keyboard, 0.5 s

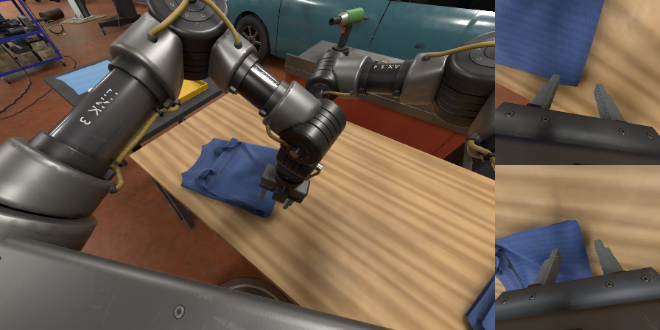R 152 484 446, -12 99 6, 92 14 -37, 57. L 78 484 257, -13 99 5, 92 14 -37, 60. Base. Head 12 52. Camera 560, 0 78 62, 100 0 0

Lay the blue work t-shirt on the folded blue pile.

R> a1 f34 w1 x5 L> f33 w1 x10
